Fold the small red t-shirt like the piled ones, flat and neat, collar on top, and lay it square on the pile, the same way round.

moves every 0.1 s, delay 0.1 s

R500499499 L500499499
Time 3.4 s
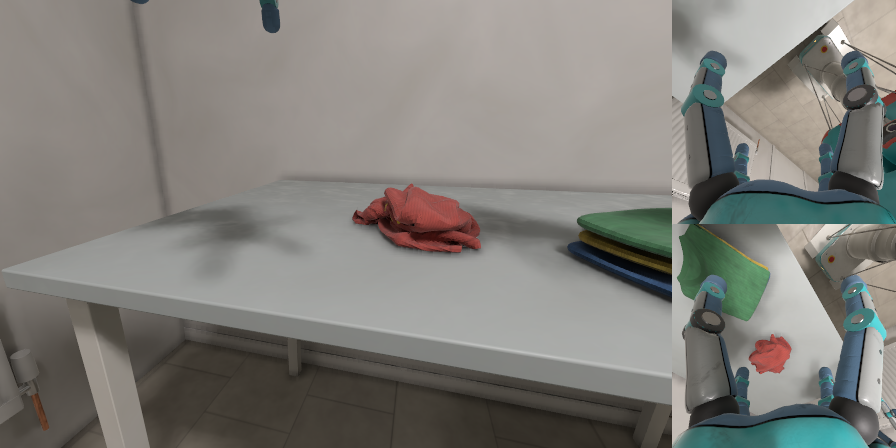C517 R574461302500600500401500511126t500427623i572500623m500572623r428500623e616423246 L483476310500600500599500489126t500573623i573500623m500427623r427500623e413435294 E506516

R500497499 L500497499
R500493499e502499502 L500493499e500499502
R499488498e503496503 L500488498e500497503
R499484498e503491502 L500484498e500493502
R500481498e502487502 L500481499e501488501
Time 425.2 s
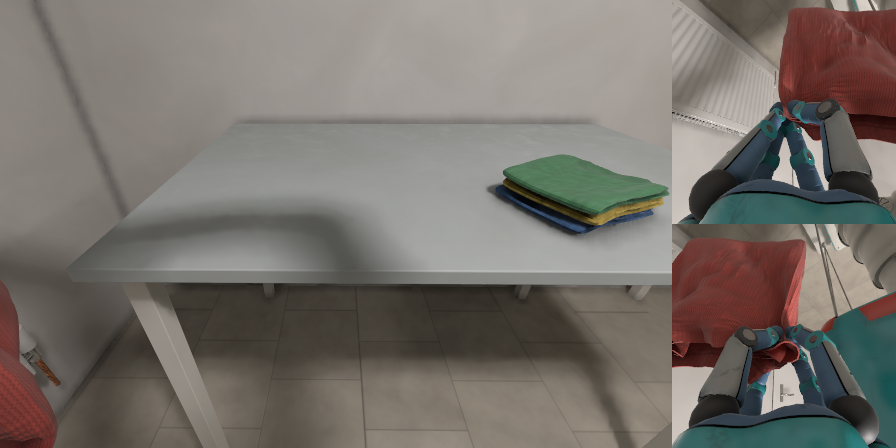C533 R455503269473591468512470405005t500490623i507500624m500509625r489500624e540440286 L425503293472591468595530502001t500513622i506500628m500498626r494500628e385430270 E500532

B500495446
L501499500 B500494440
B500492435
B500490430
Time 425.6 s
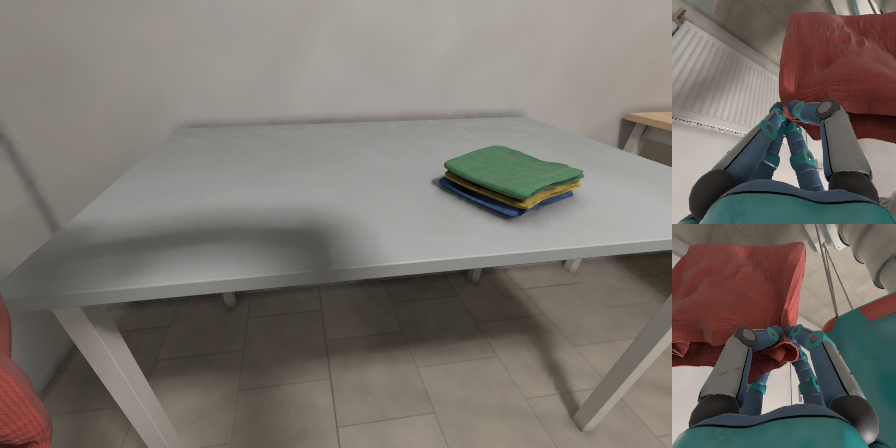C533 R455503269472591468511470405005t500490623i507500624m500509625r489500624e542440285 L425503293472591468595530502001t500513622i506500628m500498626r494500628e387430273 E500532

R501499500 B500487426
B500485423
B501483420
L501499500 B502480418
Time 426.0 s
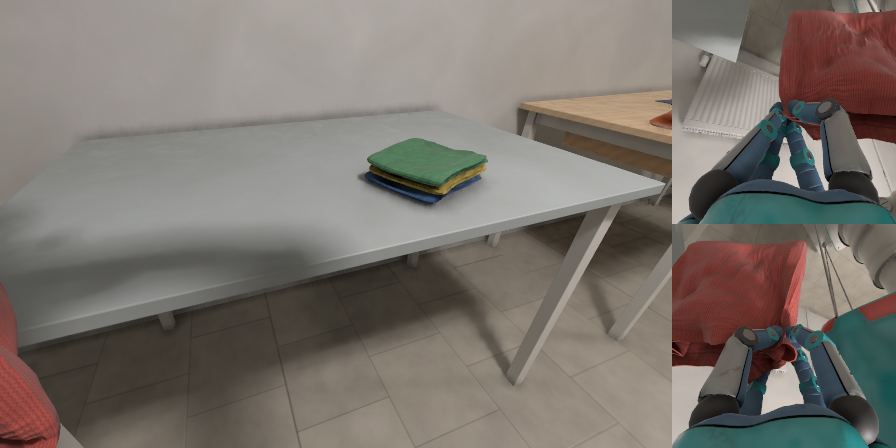C533 R456503269472591468511470405004t500491623i507500624m500508625r489500624e540440286 L426503293472591468595530502001t500513622i506500628m500498626r494500628e385430270 E500532

L501499501 B503478417
B504476419
B504473424
B504470432
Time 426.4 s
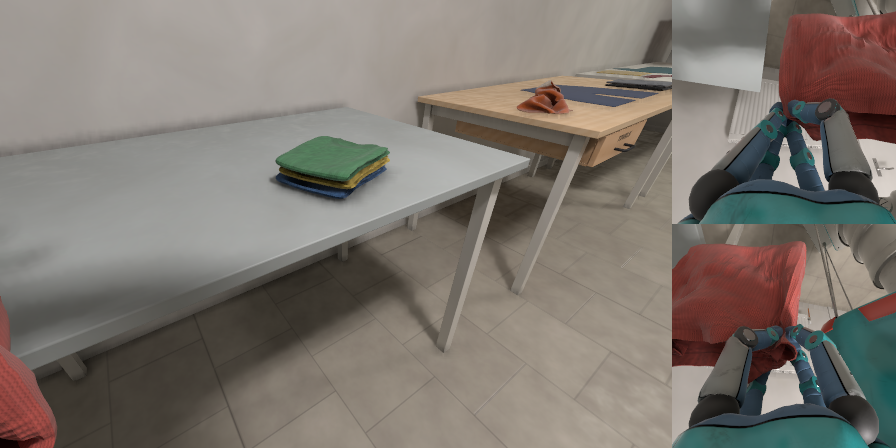C533 R456503269472591468511470405005t500490623i507500624m500508625r489500624e540440286 L426503293472591468595530502001t500513622i506500628m500498626r494500628e386430270 E500532

Rm500460461 B503468436
B503465439
B503463441
B503460448
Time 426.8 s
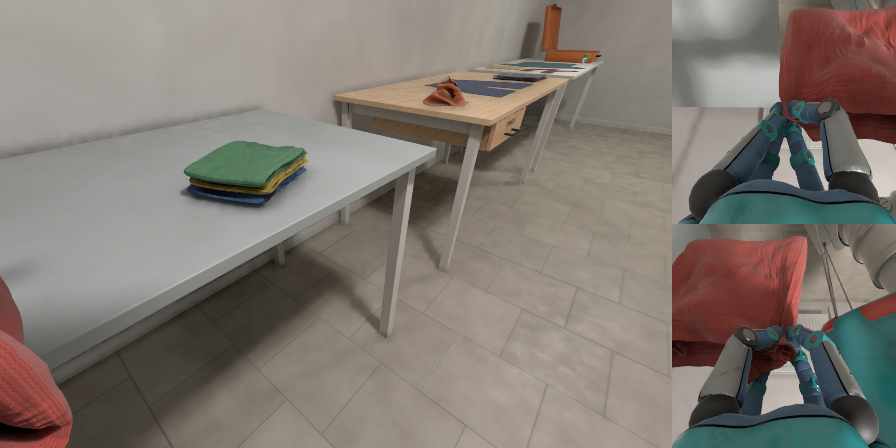C533 R456503269472591468511470405004t500490623i507500624m500508625r489500624e540440286 L426503293472591468595530502001t500513622i506500628m500498626r494500628e386430271 E500532

B502458459
B502456467
L499498497 B501454470
B500452478
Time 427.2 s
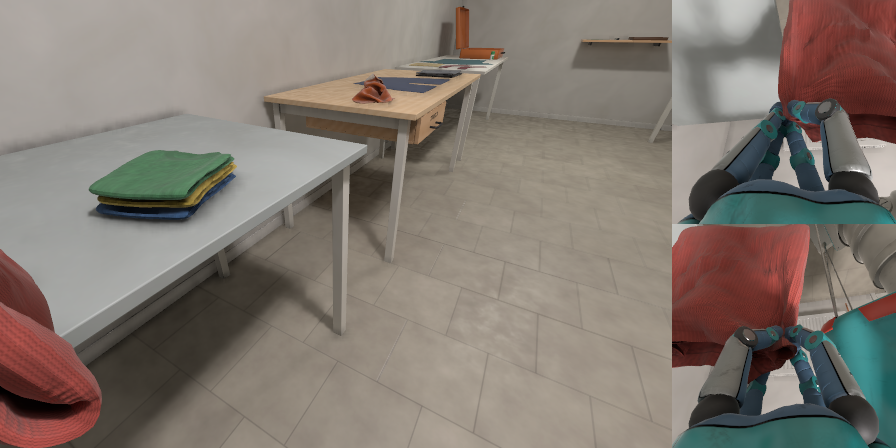C533 R456503269472591468511470405005t500490623i507500624m500508625r489500624e541440286 L426503293472591468595530502001t500513622i506500628m500498626r494500628e386430270 E500532

B499451483
B499450481
B499449486
hold
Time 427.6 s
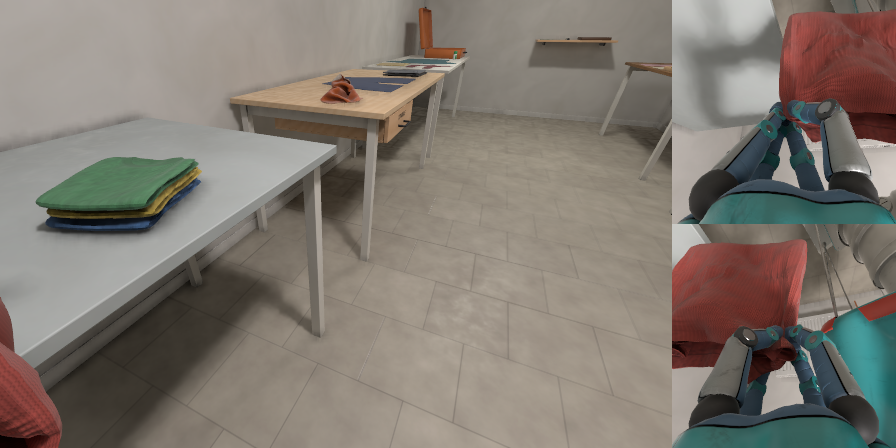C533 R456503269472591468511470405005t500490623i507500624m500508625r489500624e541440286 L426503293472591468595530502001t500513622i506500628m500498626r494500628e386430270 E500532

B501448505
B508448504
B519447514
R501500503 B529448520
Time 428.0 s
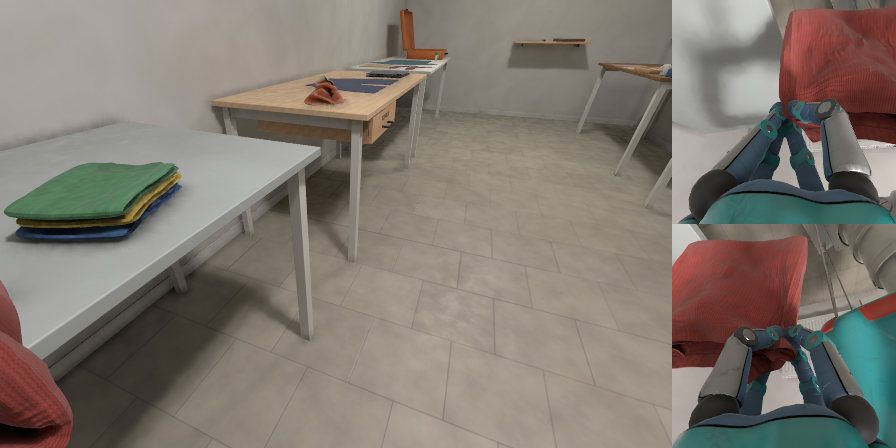C532 R456503269472591469511471405005t500490623i507500624m500508625r490500624e541440288 L426503293472591469595530502001t500513622i506500628m500498626r494500628e386430272 E500532

L498501503 B538449521
B546450522
B553451522
B559452522
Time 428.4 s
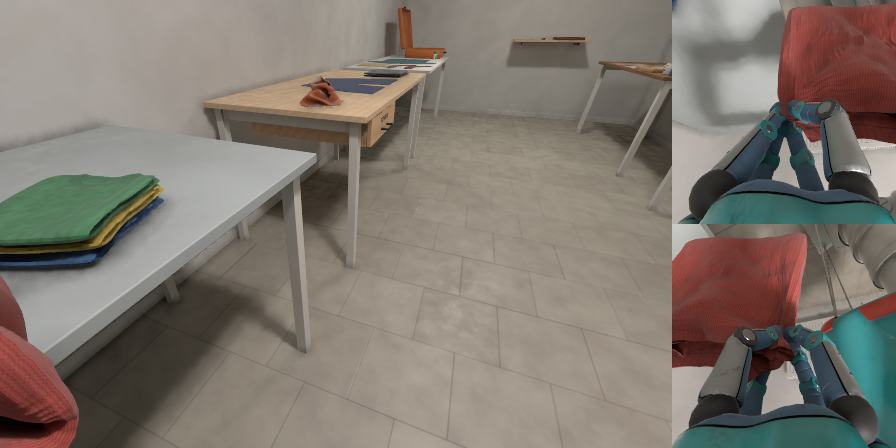C533 R456503269472591468511470405005t500490623i507500624m500508625r490500624e540439286 L425503293472591468595530502001t500513622i506500628m500498626r494500628e385430270 E500532

B563453522
B565454523
B566455523
B565457523
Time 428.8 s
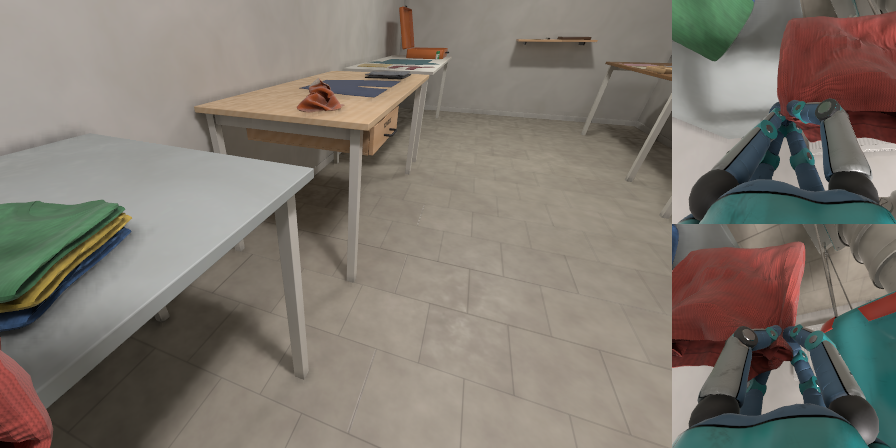C533 R456503269472591468511470405005t500490623i507500624m500508625r490500624e540439286 L425503293472591468595530502001t500513622i506500628m500498626r494500628e385430270 E500532

B562458523
B557459523
L500498498 B551459523
B543460523
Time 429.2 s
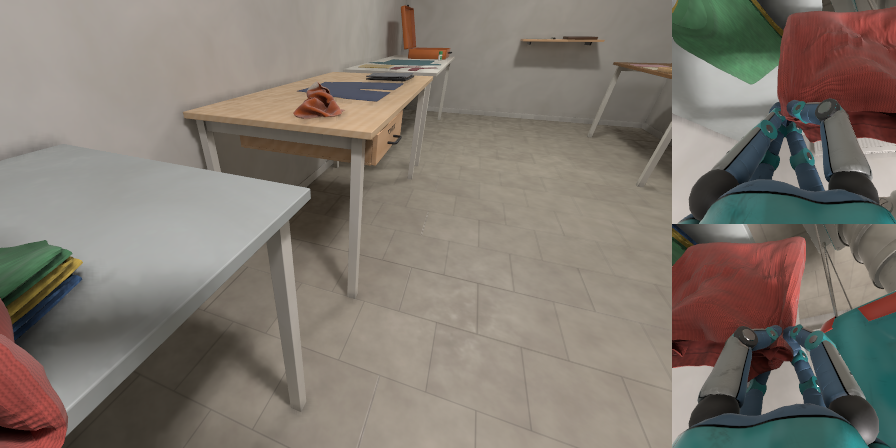C533 R456503269472591468511470405005t500490623i507500624m500508625r490500624e540439288 L425503293472591468595530502001t500513622i506500628m500498626r494500628e385430272 E500532

R499498498 B535461523
B525461523
B514461523
B505461525
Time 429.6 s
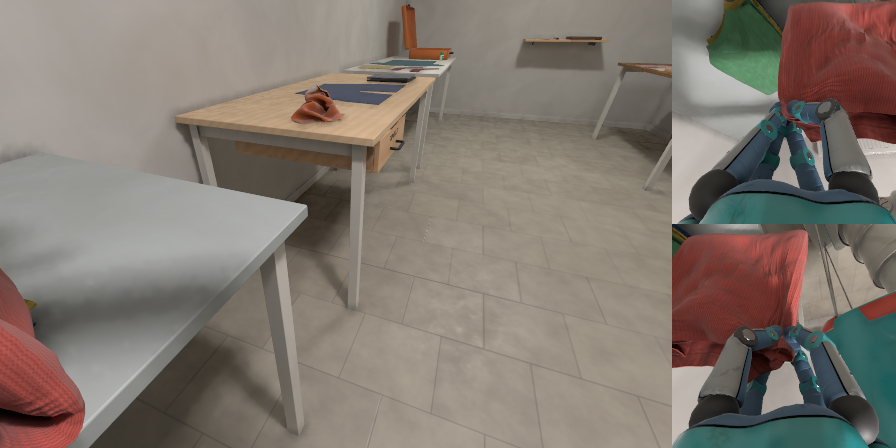C533 R455503269472591468511470405005t500490623i507500624m500508625r490500624e540439285 L425503293472591468595530502001t500513622i506500628m500498626r494500628e385430269 E500532

B503461532
B506462535
B512463548
R501500503500499500500 L500500503 B517464569
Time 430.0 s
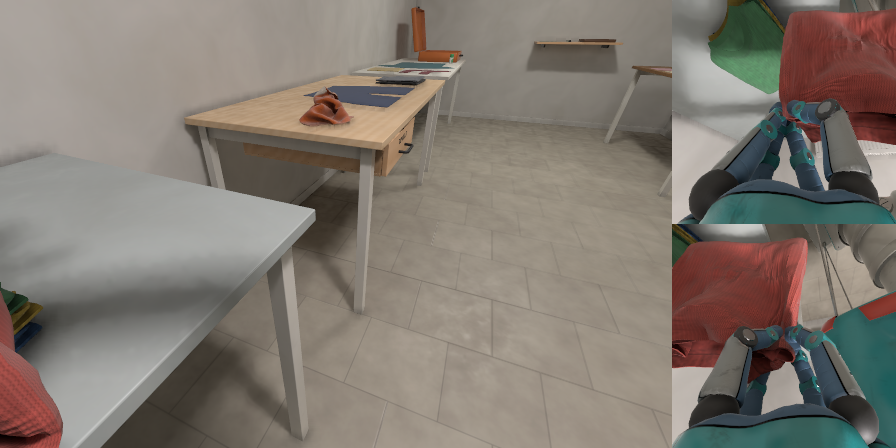C532 R455503269472591469511471405005t500490623i507500624m500508625r490500624e540440287 L425503293472591469595530502001t500513622i506500628m500498626r494500628e385430271 E500532

L498499499 B521466583
R498499497 L498499497500499500500 B524469591
B527473598
B529475604
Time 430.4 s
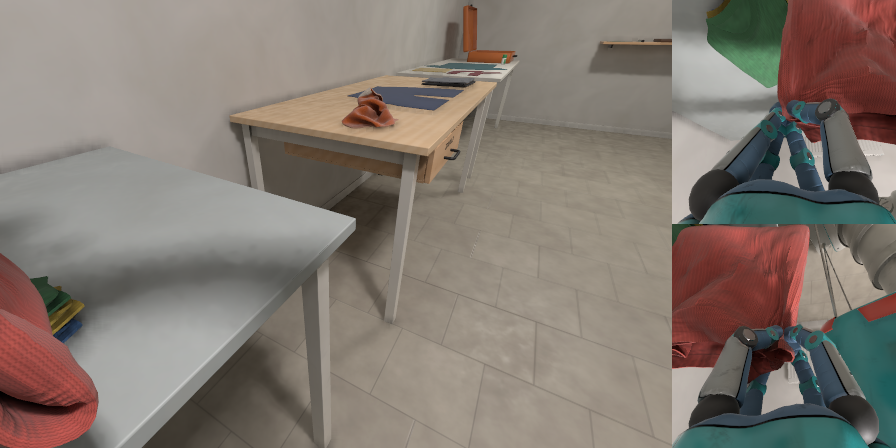C533 R455503268473591469512471405005t500490623i507500624m500508625r490500624e540440286 L425503293472591468595530502001t500513622i506500628m500498626r494500628e385430270 E500532

L499499500 B531478606
L499498499 B531482603
B529485599
B527488594
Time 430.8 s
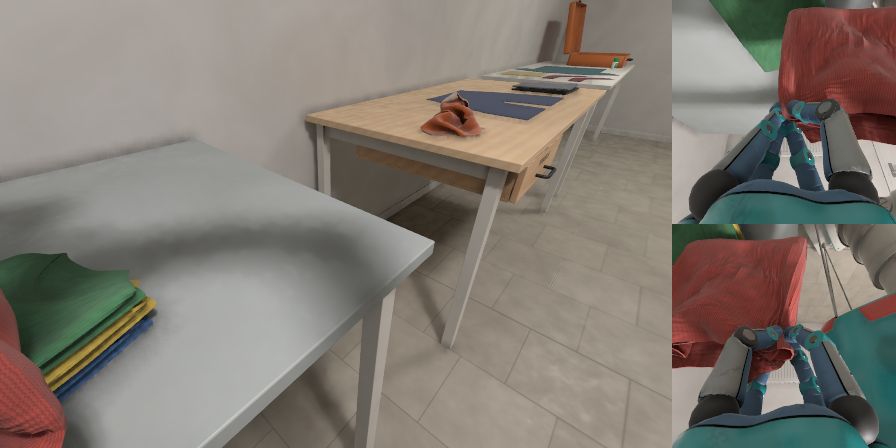C533 R455503268473591468512471405004t500490623i507500624m500508625r489500624e540440286 L425503293472591468595530503001t500513622i506500628m500498626r494500628e385430270 E500532

R499498499 B525491584
L500499500 B521493574
B517495562
R500499499 L500499499 B511497542
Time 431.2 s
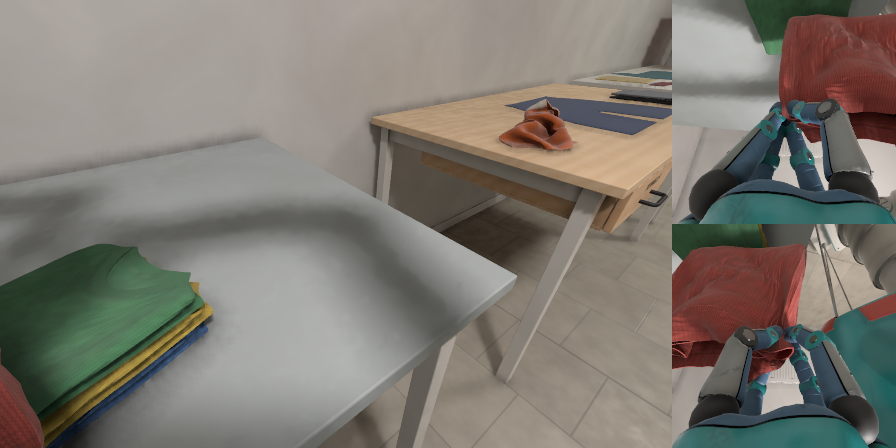C533 R455503268473591468512470405004t500490623i507500624m500508625r489500624e540440286 L425503293472591468595530503001t500513622i506500628m500498626r494500628e385430269 E500532

Li451500455
L501498499
R501498498 L501498499500501500500
hold
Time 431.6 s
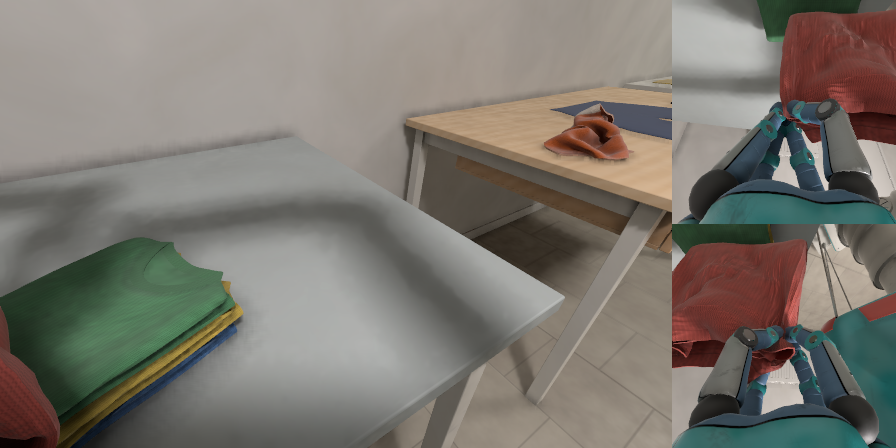C533 R455503269473591468512471405004t500490623i507500624m500508625r489500624e540440286 L425503293472591468595530503001t500513622i506500628m500499626r494500628e385430270 E500532

L500499500500500500500
hold
hold
hold
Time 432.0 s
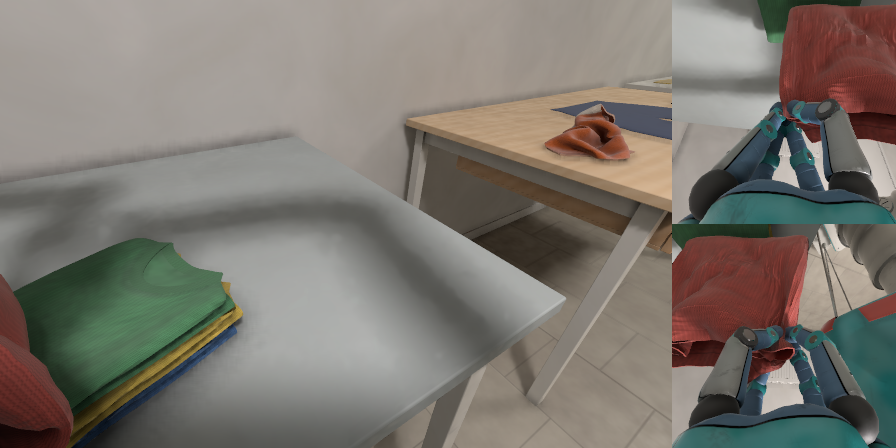C533 R455503269473591468512470405004t500490623i507500624m500508625r489500624e540440286 L425503293472591468595530502001t500513622i506500628m500499626r494500628e385430270 E500532

hold
hold
E501500
E513503
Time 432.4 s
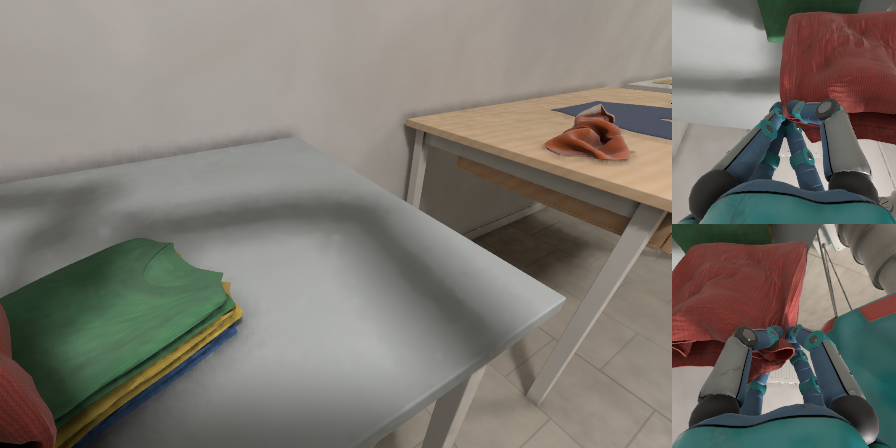C533 R455503269473591468512471405004t500490623i507500624m500508625r489500624e540440286 L425503293472591468595530502001t500513622i506500628m500499626r494500628e385430270 E500532

E539511
E572520
E599528
E610531
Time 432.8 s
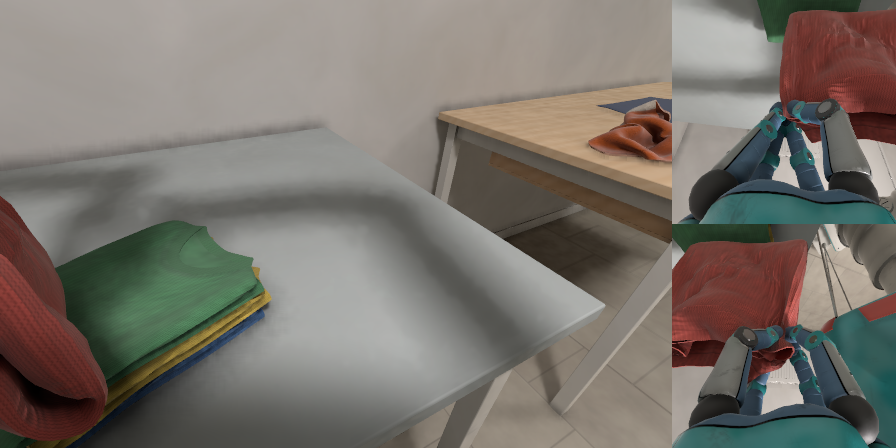C535 R461502274469591472499471404004t500490623i507500624m500508624r489500624e547439280 L435502302468591472595530489001t500513622i506500628m500499626r494500628e392429285 E508534

E602528
E575521
hold
hold
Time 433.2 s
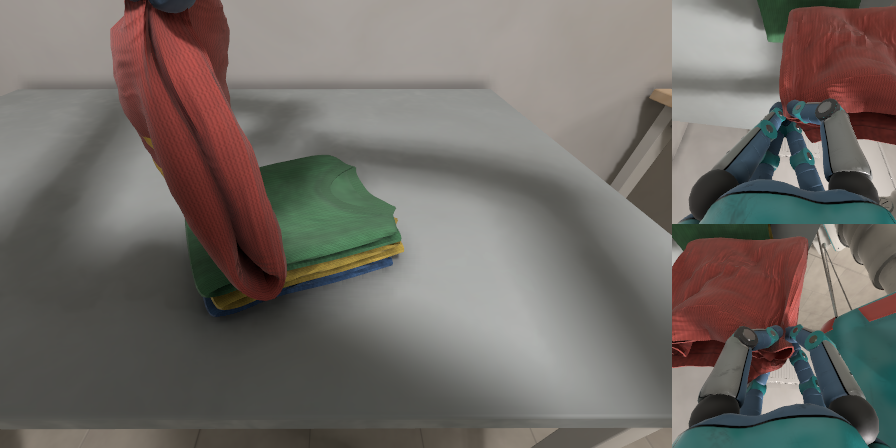C541 R482500286460591487462471412004t500490623i507500624m500508624r489500624e564436258 L469500322460591487583530454001t500513622i506500628m500499626r494500628e422427323 E530540

hold
hold
hold
hold
hold
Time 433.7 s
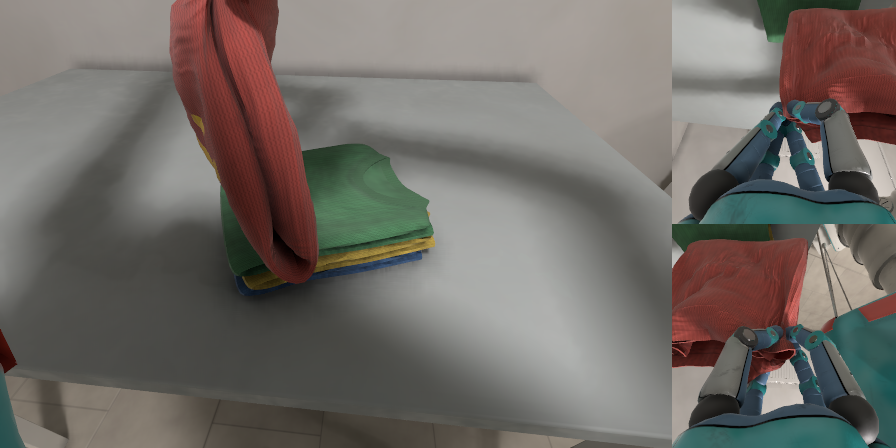C543 R488499288459591491454471416004t500490623i507500624m500508624r489500624e567436252 L478499325459591491578530446001t500513622i506500628m500499626r494500628e432426330 E536542

hold
hold
hold
hold
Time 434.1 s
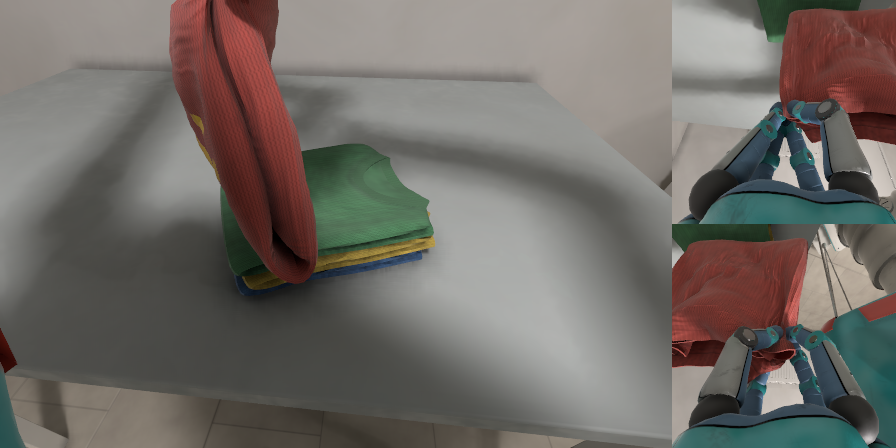C543 R488499288459591491454471416004t500490623i507500624m500508624r489500624e567436252 L478499325459591491578530445001t500513622i506500628m500499626r494500628e432426330 E536542

hold
hold
hold
hold
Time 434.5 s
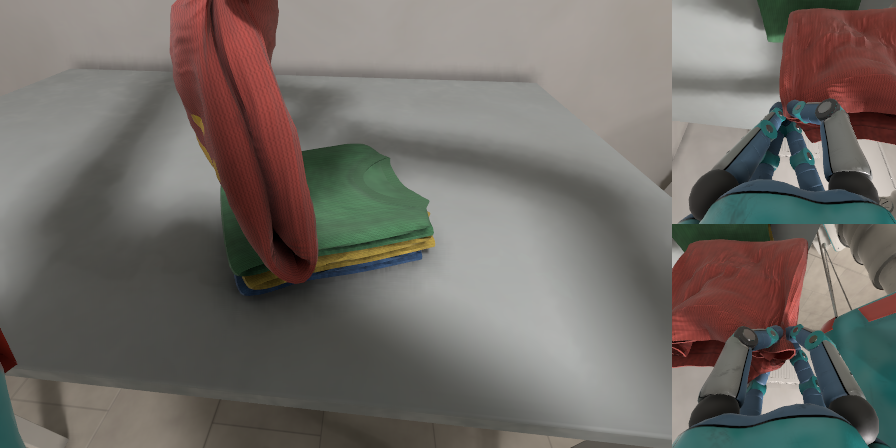C543 R488499288459591491454471416004t500490623i507500624m500508624r489500624e567436252 L478499325459591491578530445001t500513622i506500628m500499626r494500628e432426330 E536542

hold
hold
hold
hold
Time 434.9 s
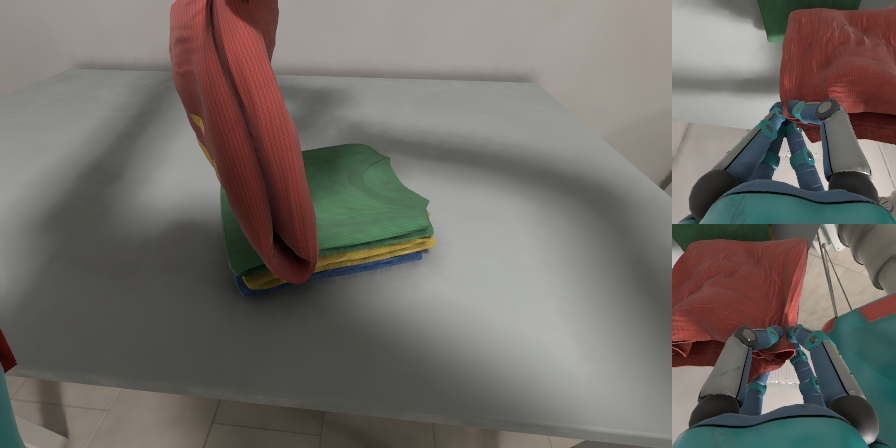C543 R488499288459591491454471416004t500490623i507500624m500508624r489500624e567436252 L478499325459591491578530445001t500513622i506500628m500499626r494500628e432426330 E536542

R497499504499500504500 L496498503499499504500
R494500509498499508500 L492498508498499508500
R493501511497499510500 L491499510498499510500
R493502510497499510500 L491499508498498510500
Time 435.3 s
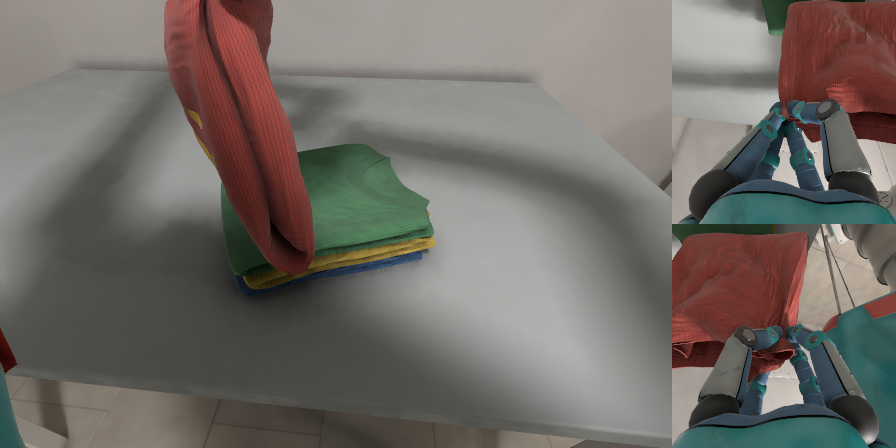C543 R487499290454588489456467417004t500490623i507500624m500508624r489500624e567439253 L477499327454588489577534446001t500513622i506500628m500499626r494500628e434427331 E536542

R493502507498499510500 L490498505498498510500
R492502505498499510500 L490498504498499509500
R492502503498499508500 L491499503498499508500
R492502503498499507500 L490500502498499507500
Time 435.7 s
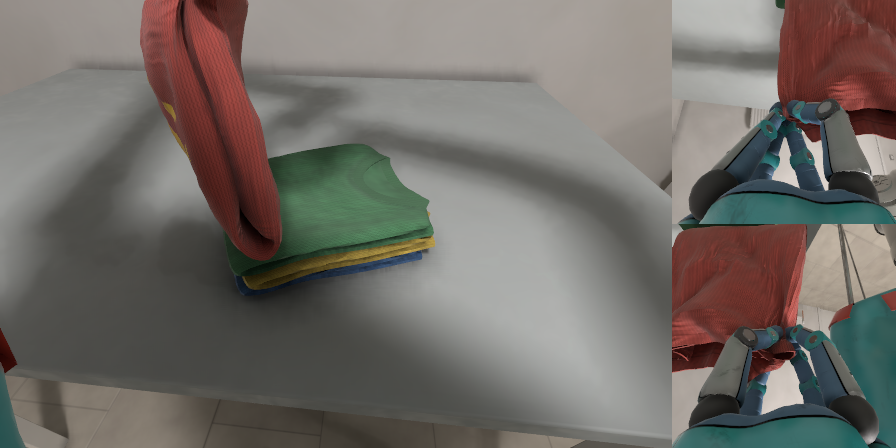C543 R484500293443581485462458417004t500490623i507500624m500508624r489500624e569448255 L473499330443581485573542446001t500513622i506500628m500498626r494500628e437428332 E536542

R491503502499498506500 L490501501498499506500
R491504501499498505500 L490502501499498505500
R492505501498499505500 L491502501499498505500
R492505501498499506500 L491503501498499506500
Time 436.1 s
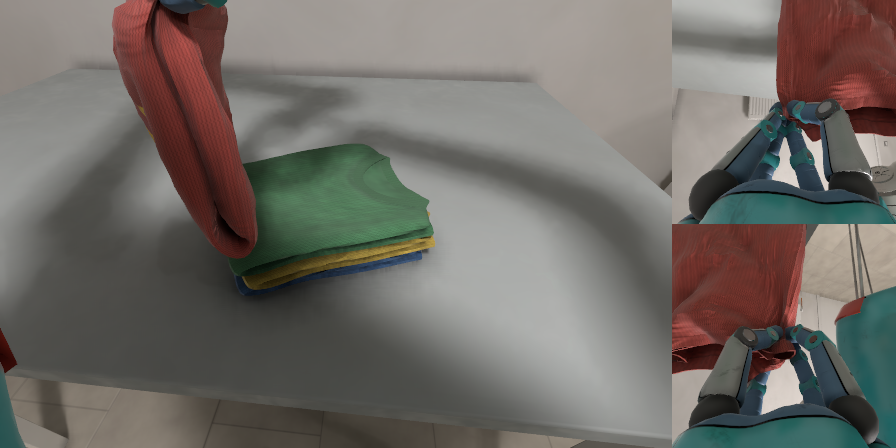C543 R481502294436574482469453418004t500490623i507500624m500508624r489500624e568455257 L469499331436574482570547446001t500513622i506500628m500498626r494500628e438430332 E536542

R491505500499498506500 L491504501498499506500
R492505500499498505500 L492503501499498505500
R495503500499499503500 L495501500500499503500
hold
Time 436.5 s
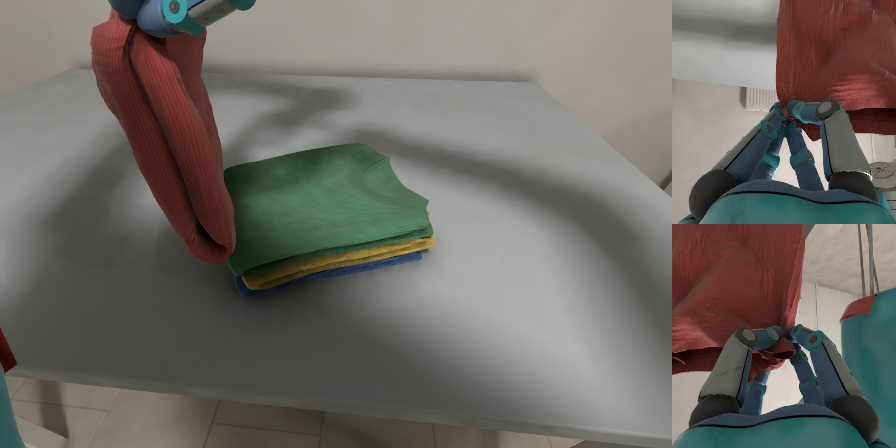C543 R477505295430568478475448418004t500490623i507500624m500508624r489500624e566461257 L465501331430568478567552447001t500513622i506500628m500498626r494500628e438432333 E536542

hold
L499499499
hold
hold
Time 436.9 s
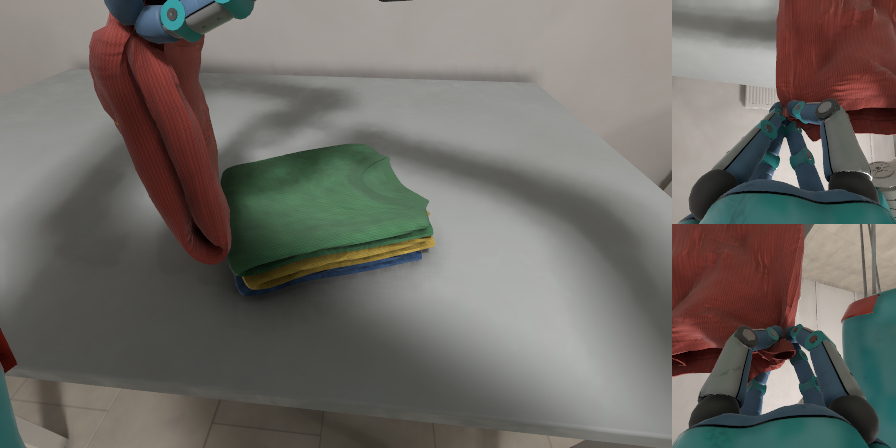C543 R477505295429567478476447418004t500490623i507500624m500507624r489500624e566462258 L464502331429567478566553447001t500513622i506500628m500498626r494500628e439432333 E536542

hold
hold
hold
hold
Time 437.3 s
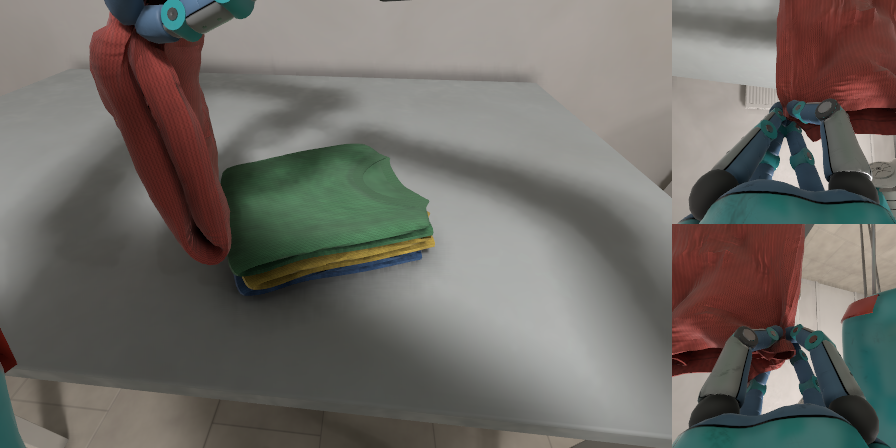C543 R477505295429567478476447418004t500490623i507500624m500508624r489500624e566462258 L464502331429567478566553447001t500513622i506500628m500498626r494500628e438432333 E536542

hold
hold
hold
hold
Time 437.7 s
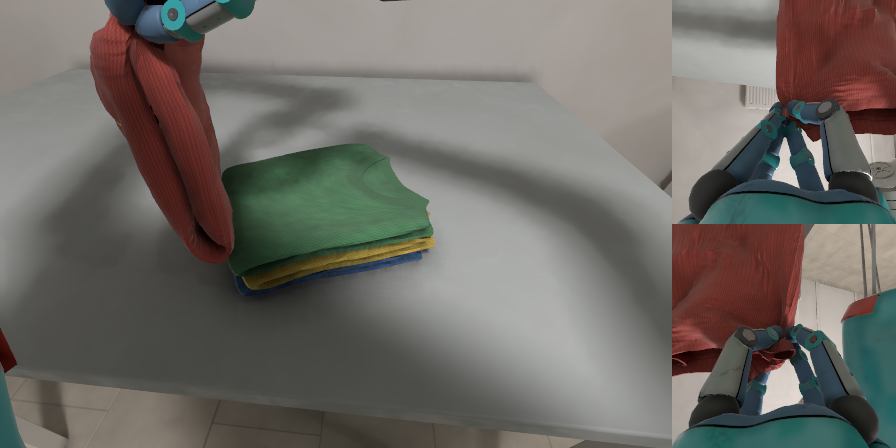C543 R477505295429567478476447418004t500490623i507500624m500507624r489500624e566462258 L464502331429567478566553447001t500513622i506500628m500498626r494500628e438432333 E536542

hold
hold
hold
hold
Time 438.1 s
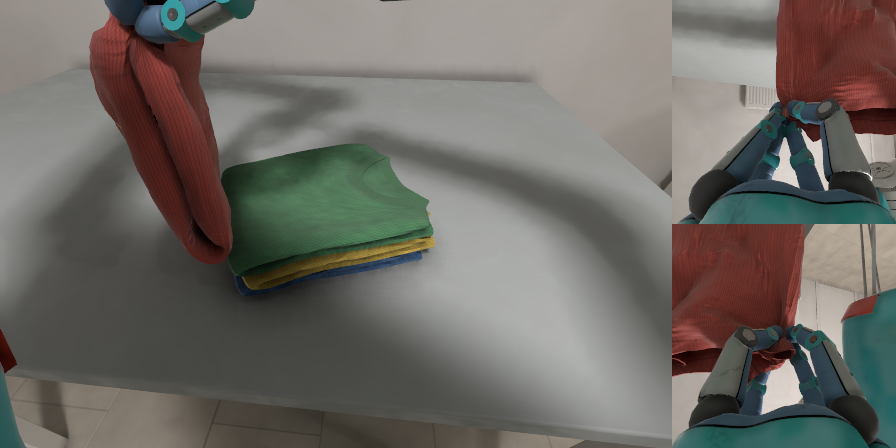C543 R477505295429567478476447418004t500490623i507500624m500507624r489500624e566462258 L464502331429567478566553447001t500513622i506500628m500498626r494500628e438432333 E536542

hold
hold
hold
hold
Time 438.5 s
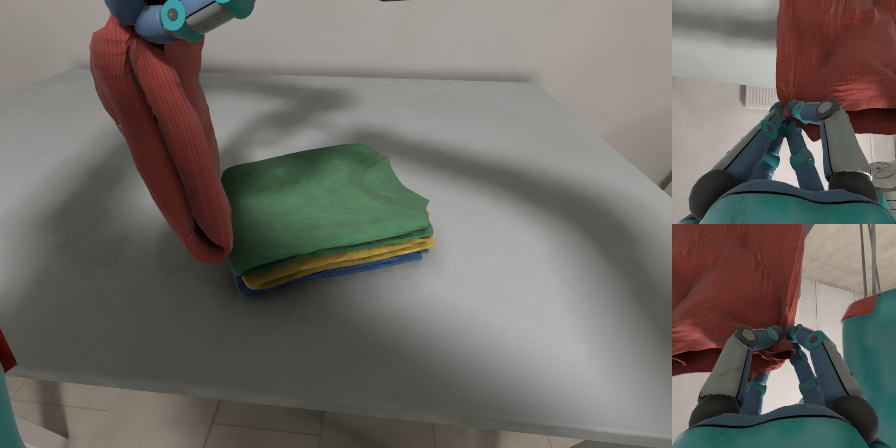C543 R477505295429567478476447418004t500490623i507500624m500507624r489500624e566462258 L464502331429567478566553447001t500513622i506500628m500498626r494500628e438432333 E536542

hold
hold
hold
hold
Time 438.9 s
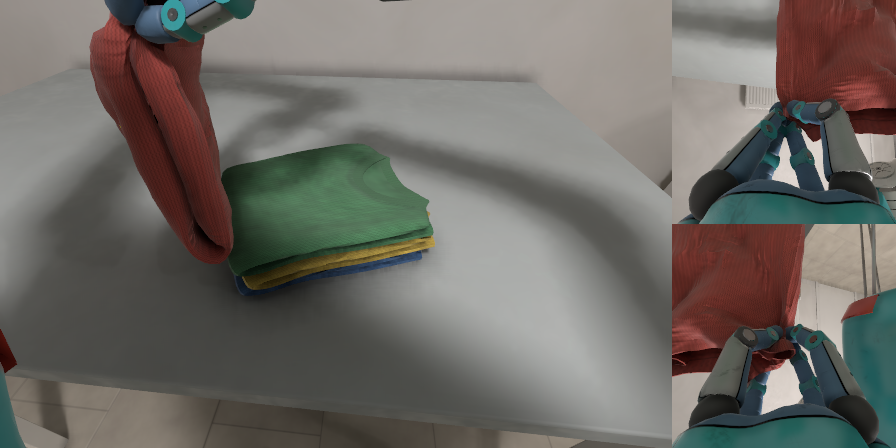C543 R477505295429567478476447418004t500490623i507500624m500507624r489500624e566462258 L464502331429567478566553447001t500513622i506500628m500498626r494500628e438432333 E536542

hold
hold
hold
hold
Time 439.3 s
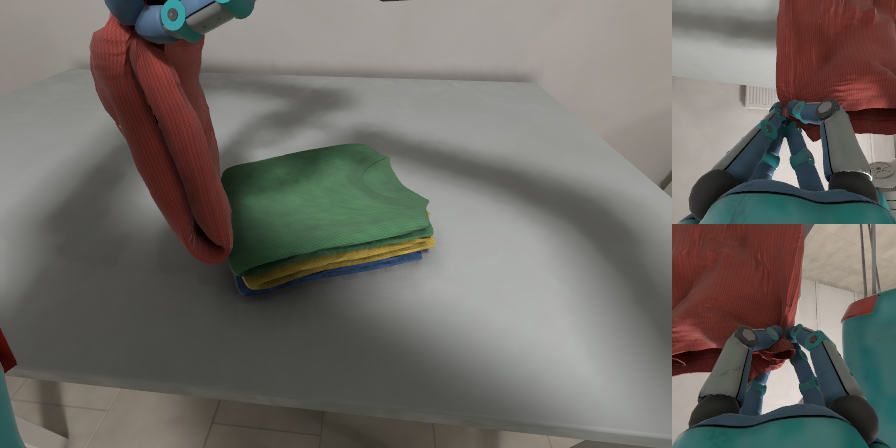C543 R477505295429567478476447418004t500490623i507500624m500507624r489500624e566462258 L464502331429567478566553447001t500513622i506500628m500498626r494500628e438432333 E536542

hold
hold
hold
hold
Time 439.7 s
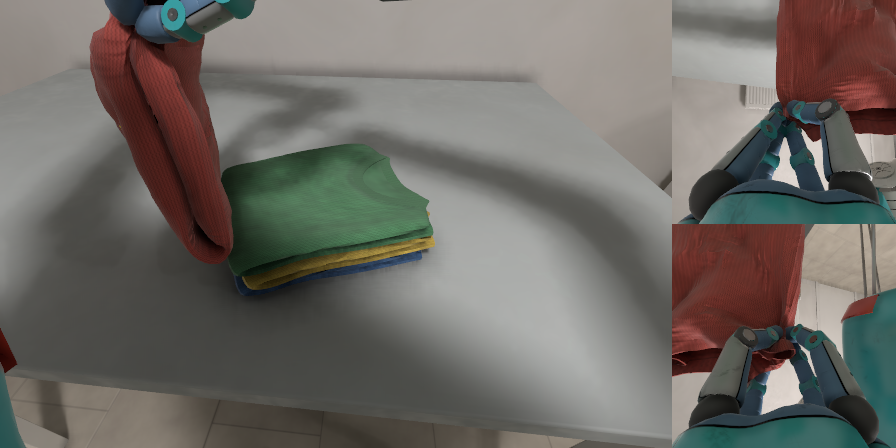C543 R477505295429567478476447418004t500490623i507500624m500507624r489500624e566462258 L464502331429567478566553447001t500513622i506500628m500498626r494500628e438432333 E536542

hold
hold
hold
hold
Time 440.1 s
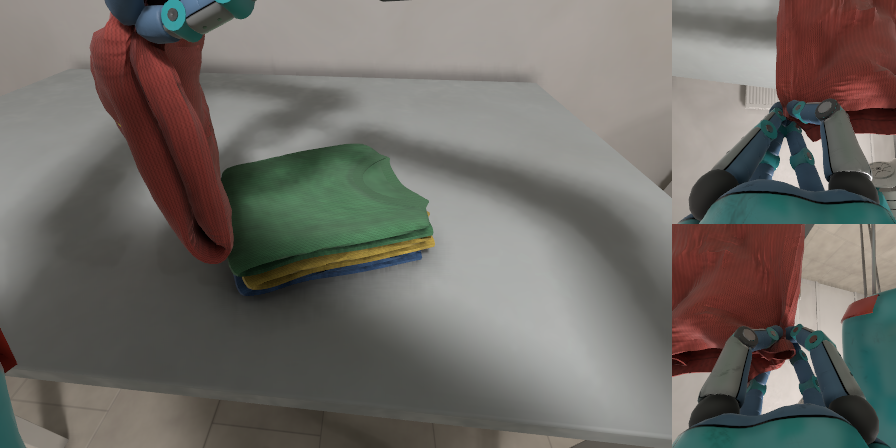C543 R477505295429567478476447418004t500490623i507500624m500507624r489500624e566462258 L464502331429567478566553447001t500513622i506500628m500498626r494500628e438432333 E536542

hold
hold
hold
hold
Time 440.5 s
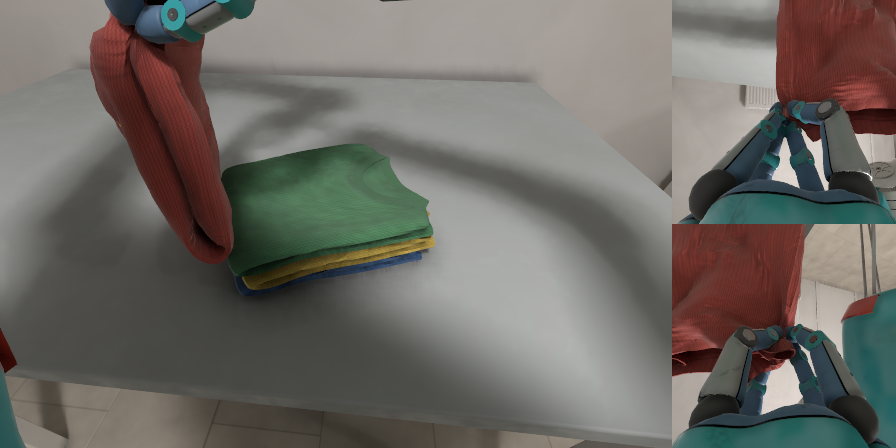C543 R477505295429567478476447418004t500490623i507500624m500507624r489500624e566462258 L464502331429567478566553447001t500513622i506500628m500498626r494500628e438432333 E536542

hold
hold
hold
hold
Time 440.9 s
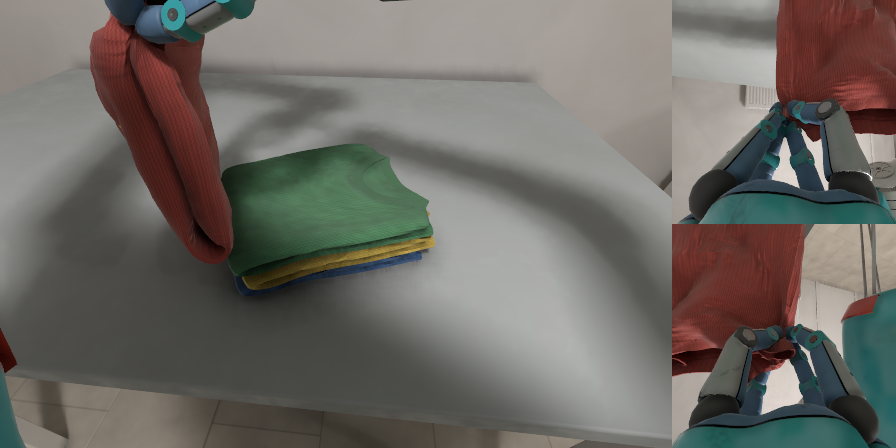C543 R477505295429567478476447418004t500490623i507500624m500507624r489500624e566462258 L464502331429567478566553447001t500513622i506500628m500498626r494500628e438432333 E536542

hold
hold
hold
R500504499 L500504499
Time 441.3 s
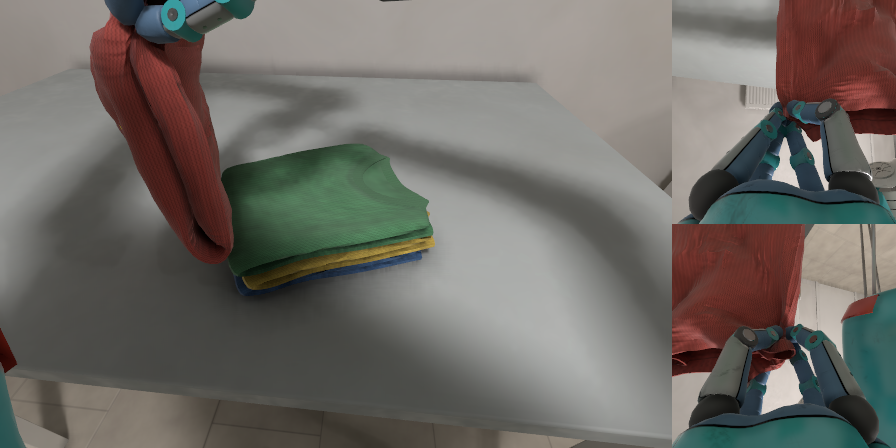C543 R477505295429567478476447418004t500490623i507500624m500507624r489500624e566462258 L464502331429567478566553447001t500513622i506500628m500498626r494500628e438432333 E536542

R501510499 L501510500
R502512500 L502512500
R503511501 L504511501e509505502
R505509501 L506509501e511504501
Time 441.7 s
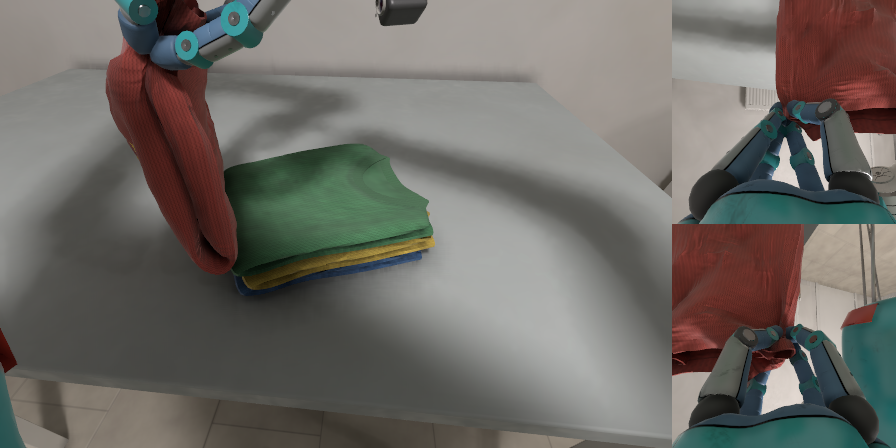C543 R477509296429567478476447418004t500490623i507500624m500507624r489500624e566464258 L465506332429567478566553447001t500513622i506500628m500498626r494500628e440434334 E536542

R509507502500501500500 L509507502
R513505504 L514506504500501500500
R516505506 L517505506
R518505506500501500500 L519506506500501500500
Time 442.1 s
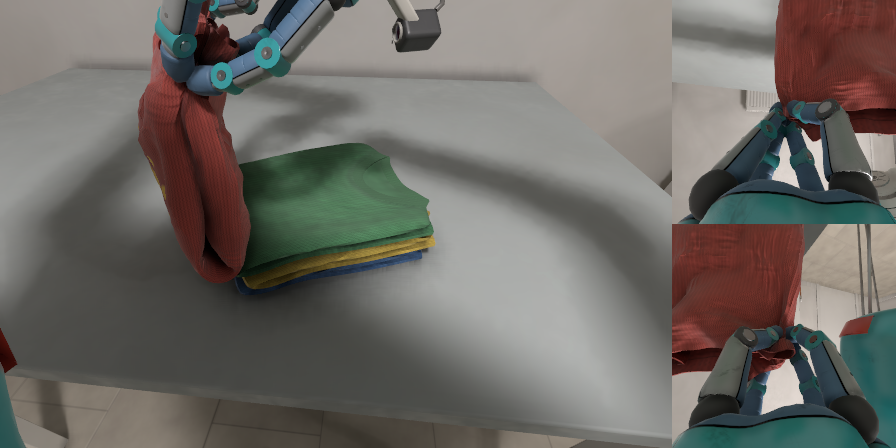C543 R481512297429567478475447419004t500490623i507500624m500508624r489500624e568467257 L469509333429567479566553446001t500513622i506500628m500498626r494500628e446436335 E536542

R519506506 L520507506
R519507506500501500500 L520509507500501500500
R520509507 L520510507
R521511507 L521512507500501500500
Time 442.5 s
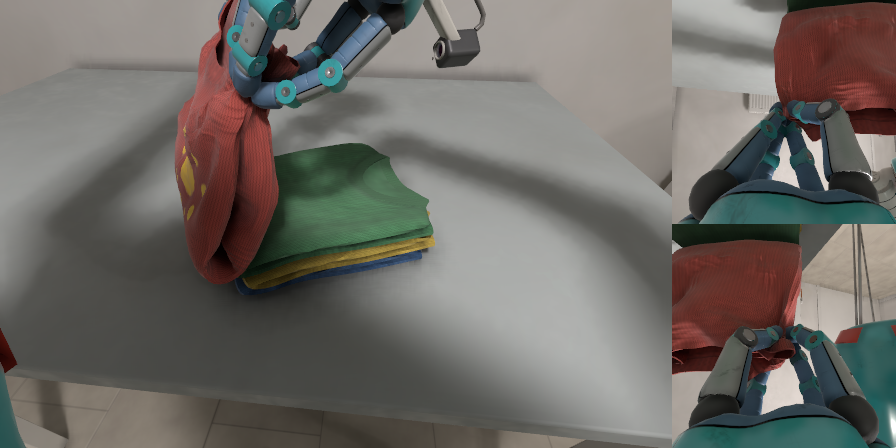C543 R489516300428567479474447419004t500490623i507500624m500508624r489500624e572469256 L478513336429567479565553446001t500513622i506500628m500498626r494500628e454441335 E536542

R521513507 L523514507
R521513507501501500500 L522515507501501500500
R520514506 L520515507
R518515506500501500500 L519516507500501499500
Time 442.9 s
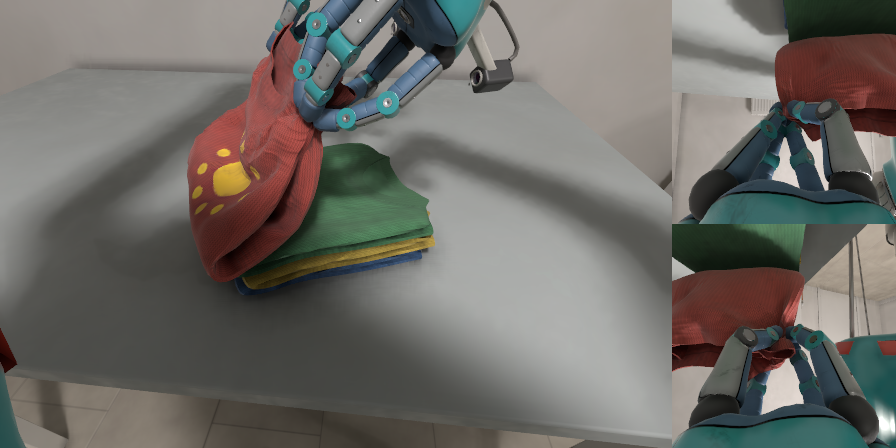C543 R499521303428567480474447419004t500490623i507500624m500508624r489500624e576473255 L487519340428567480564553445001t500513622i506500628m500498626r494500628e464448334 E536542

R516516505 L518517506
R515516505500501499500 L517518506500502500500
R515516505 L516518505
R513516504500501500500 L514518504
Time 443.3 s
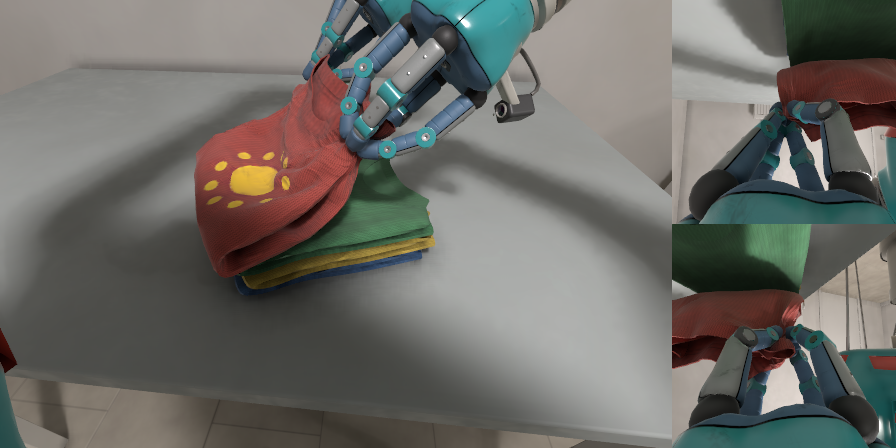C543 R505528306428567481473447420004t500490623i507500624m500508624r489500624e577478254 L495526343428567480564552444001t500513622i506500628m500498626r494500628e473457332 E536542

R511516503 L512517504
R510514503 L511516503501501500500
R509513503 L509515503
R507512502501501500500 L508514503
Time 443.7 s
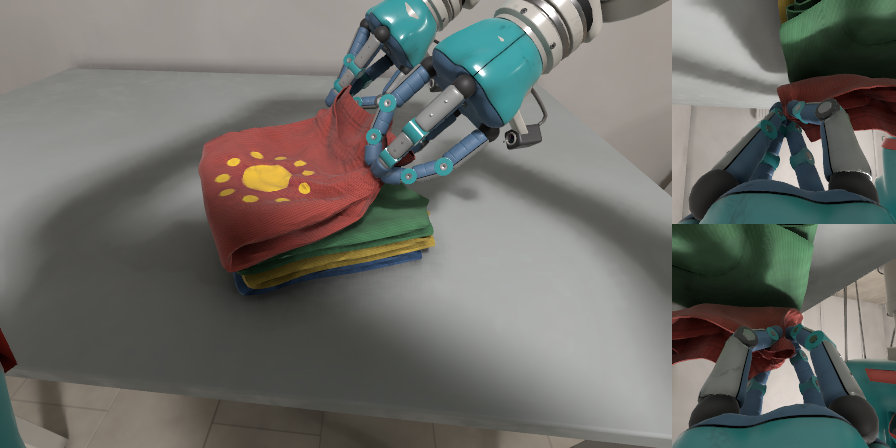C543 R512536308428567482472447420004t500490623i507500624m500508624r489500624e576482253 L501535345428567482563553443001t500513622i506500628m500498626r494500628e481467329 E536542

R506512502 L507513502
R506511501 L506512501500501500500
R504509500 L505511501
R502505500 L502507500
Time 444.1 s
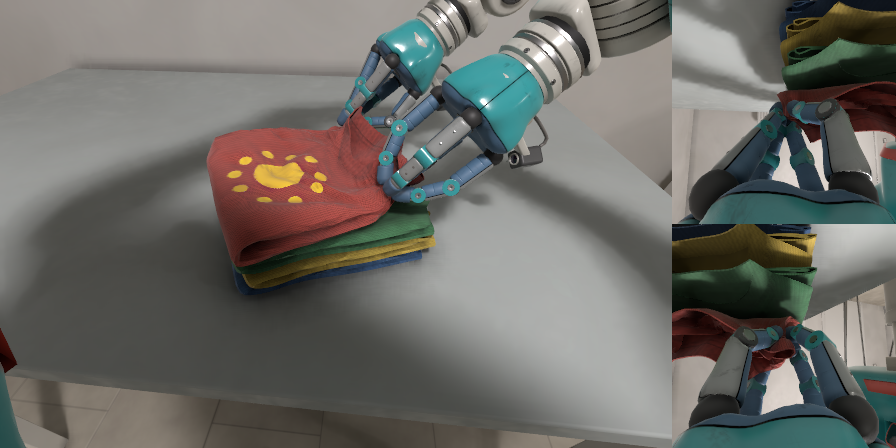C543 R515542309427567483471448420004t500490623i507500624m500508624r489500624e575486253 L505542346428567482563553443001t500513622i506500628m500498626r494500628e485475325 E536542

R500501500 L500501500
hold
hold
hold
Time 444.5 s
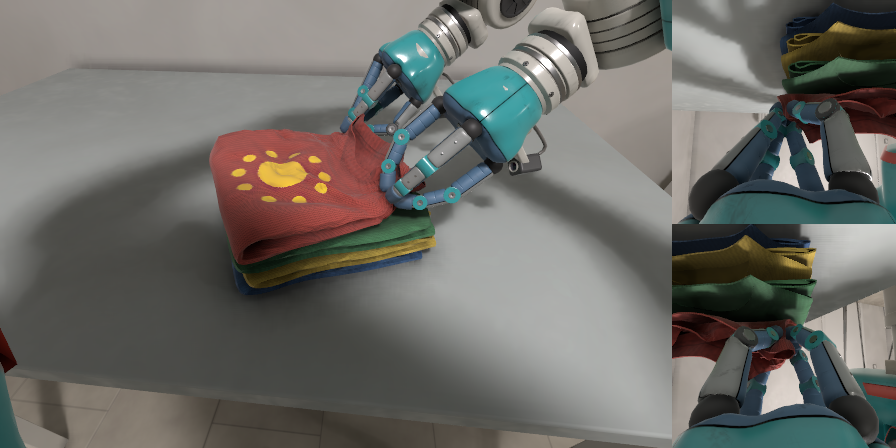C543 R515544309428567483471448420004t500490623i507500624m500508624r489500624e574487253 L506544347428567483563553443001t500513622i506500628m500498626r494500628e487477324 E536542

hold
hold
hold
hold
hold
